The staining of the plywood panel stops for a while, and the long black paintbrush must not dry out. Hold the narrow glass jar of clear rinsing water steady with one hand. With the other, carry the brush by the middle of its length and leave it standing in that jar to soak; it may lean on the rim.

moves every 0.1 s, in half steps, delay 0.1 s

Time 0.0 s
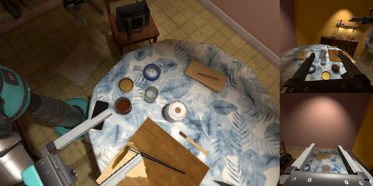C573 R496564252580506559559500419080e440625198 L458615364573508432434479428080e353634392

hold
R502508498 L502504498
R505522495500500502500 L507508491
R509542493499502506500 L512516482
R512562488498506514500 L515524476502498502500
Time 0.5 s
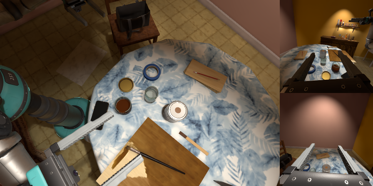C573 R496568251580507559559501419080e439628199 L459616363573507432434479428080e353634392

R516578484497510523500 L520534471506496503500
R518588481498514527500 L525540464509496505500
R519594479496516529500 L530546457509494507500
R519594479496516531500 L532550455511494507500
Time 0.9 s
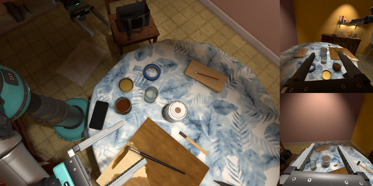C573 R500585247583522552551508415080e435635201 L464624356574513434437481425080e355636391

R519594479496516531500 L532552455511494507500
R519594479496518531500 L532552455511494507500
R517594477496518529500 L532550455511494507500
R517592477496518529500 L534550455511494507500
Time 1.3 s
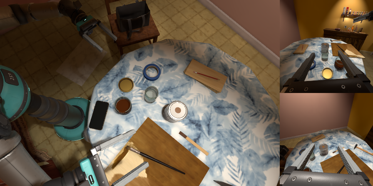C573 R505608242581544539535517408080e428641202 L472637345576523440442484420080e362638389

R517592477496520529500 L534552457511492509500
R519592477496522527488e481502493 L536552457511492509500
R517592477496522527500 L536550457511494507500
R517592477494522527481 L537550459511494507500
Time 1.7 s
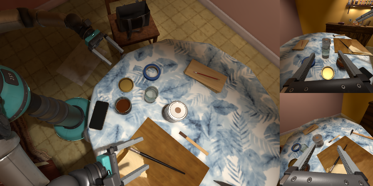C573 R509628237575561525517520403068e424642201 L480648335578532446447488416080e370641385

R517590477493522525500 L537552459511494509500
R517590477493524525486 L539552460511494509500
R519590477493524523500 L541550460513494506500
R519588479493524523492 L541550462513494506500
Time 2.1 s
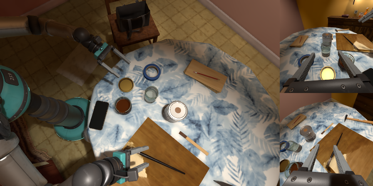C573 R512646233566574512498517401045e424641200 L488658327578540451450492414080e377644380

R519588479493524523500 L543550462511494509500
R519588479493526521500 L543548464511494509500
R521588479493526521500 L544544468511494507500
R521586479491526521500 L542542470509494507500
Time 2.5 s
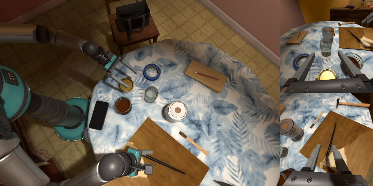C573 R517665228553584496478510403040e428640202 L497669319577548458454497411080e387647369

R522578481492522517500 L539536474507496505500
R520570483494518513500 L534528481506498503500
R516554488495512509500 L526520486
R513538492 L519514489
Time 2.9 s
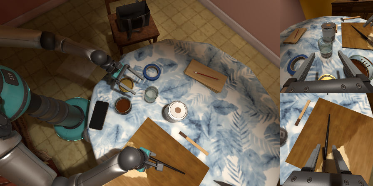C573 R521682224541590484462501408040e436640206 L505676314576553463456500410080e396647360

R510522497 L509508495500498502500
hold
L500498500500500500500
hold
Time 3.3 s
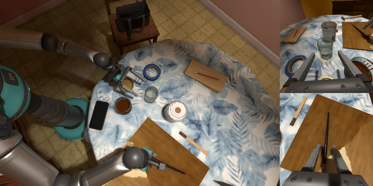C573 R523686223540590483461500408040e437641208 L507678313576553463457500410080e398647357

L500500500
R502506500 L506506499
R506514499 L516512496
R512524496500502500500 L529522490
R516530496 L539532487
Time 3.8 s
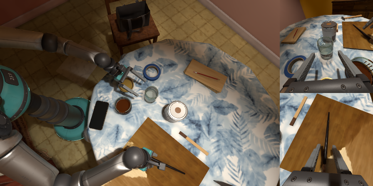C573 R524688223540590483461500408040e438642209 L509679313576553463457500410080e401645355

R518532496500502500500e511496507 L540534482
R516530496500502500500e512492502 L538530481
R513526494 L534526483
R509524495 L530522486
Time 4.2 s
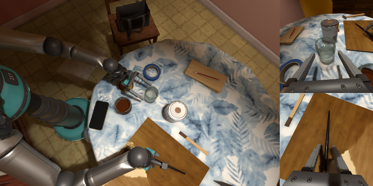C573 R527695222540590482459500409040e440641210 L518686309576553463457500410080e409641345

R508522497 L525516488
R508518497 L519512491
R506510497 L510510497
L504504499
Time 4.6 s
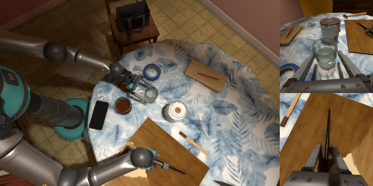C573 R529699221540590482459500409040e441642212 L523689307576553463457500410080e413637338

hold
R500502500500500500460 L500500500500500500460
L500500500500500500460
L500500500500500500460
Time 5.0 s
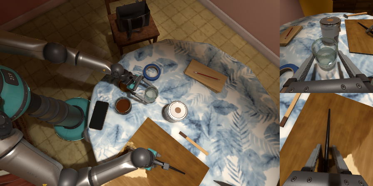C573 R529699221540590483460500409035e441642212 L523690307577553463457500410073e414636337

L500500500500500500490
L500500500500500500490
L500500500500500500490
hold
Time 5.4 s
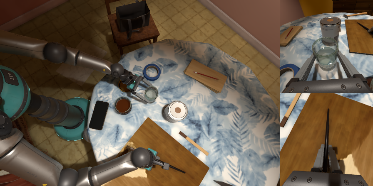C573 R529699221540590482460500409013e441642212 L523690307577553463457500410072e414636337

hold
R500486500
R500466502
R503440508506492497500
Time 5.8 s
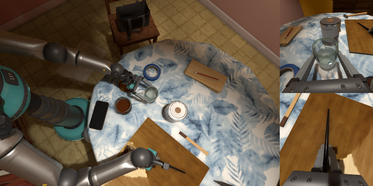C573 R529698221540590482460500409013e441642212 L523690307577553463457500410072e414636337

R502426516510484497500
R501422524514476496500
R502426530518470496500
R503432536519468493500
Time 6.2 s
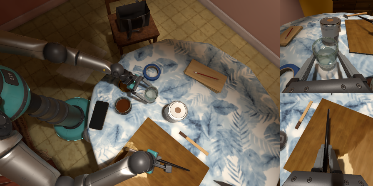C573 R529683224543590492470506405013e440636206 L523690307577553463457500410072e414637337

R504434540519468491500e492492489
R502436544517466490500
R503440548516466488500
R503442550518468485500
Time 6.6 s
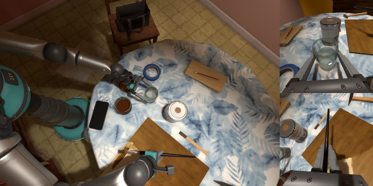C573 R530669233548587516495520402013e439633203 L523690307577553463457500410072e414636337

R502442554518470485500
R500444559518470485500
R502448560518468483500
R501452563518470481500
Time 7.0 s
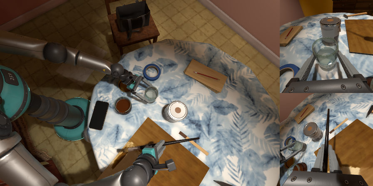C573 R530655246550576541524533409013e440633204 L523690307577553463457500410072e414636337

R501452564518470481500
R499454567517472479500
R499458567517472479500
R499460569517472477500
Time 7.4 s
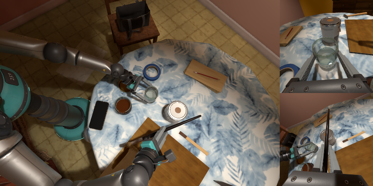C573 R530646259550565558545538419013e441635206 L523690307577553463457500410072e414636337

R499462569517474477500e513522533
R499464569519476477500
R498468571519476475500
R498470571519478475500
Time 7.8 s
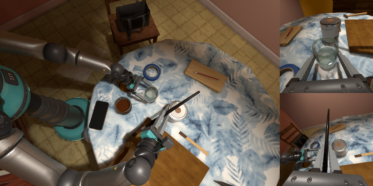C573 R530637274546548575566538436013e444639212 L523690307577553463457500410072e414636336

R498472573519478475500
R498474573520480473500
R498476573520480471500
R496480573520482471500
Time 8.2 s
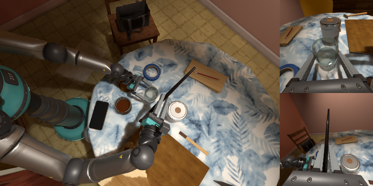C573 R529631289540528588582531453013e447644221 L523690307577553463457500410072e414636336

R498482573520484473500
R496486573520484473500
R496492575520484471500
R497502577517488475500
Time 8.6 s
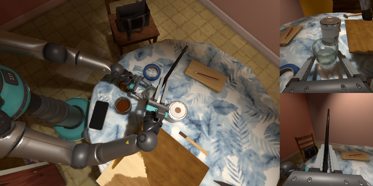C573 R529627308529504595594517470013e450649238 L523690307577553463457500410072e414636336

R498510573512494482500
R499516553507498491500
R500520530
R500512512
